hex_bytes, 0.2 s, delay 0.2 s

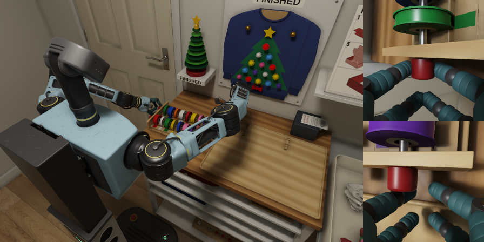R 172 763 806, -37 92 -11, 43 27 86, 11, tips 16 -14 131, 19 13 131, -19 13 131, -19 -13 131. L -168 763 979, 65 62 44, -30 74 -60, 17, tips 18 16 130, 19 -17 131, -19 -5 130, -19 5 130. Base. Camera 802, -3 66 75, 100 4 0

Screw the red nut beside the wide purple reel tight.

800800800800800800DFC80D8157FE800800800800800800800800800807803800800800800FBC800800800800800800800800800800800800800800800
